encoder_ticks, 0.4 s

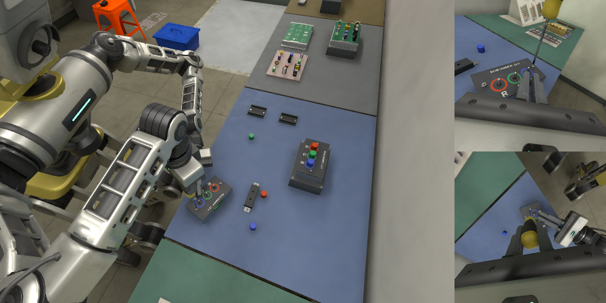R joints 98 32 -80 108 -78 101 -158, 388 -91 882, 0 1 -100, -82 57 0, 25. L joints 46 44 -79 122 -143 19 17, 375 -44 745, 33 -89 -33, -94 -35 0, 6. Torso joints 233. Base. Camera 561 -324 1382, -17 56 -81, 97 23 -4
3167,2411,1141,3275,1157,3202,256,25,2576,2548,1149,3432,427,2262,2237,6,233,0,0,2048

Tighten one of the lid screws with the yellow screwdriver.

3164,2415,1126,3283,1149,3185,456,0,2578,2547,1145,3429,429,2267,2236,8,233,0,0,2048
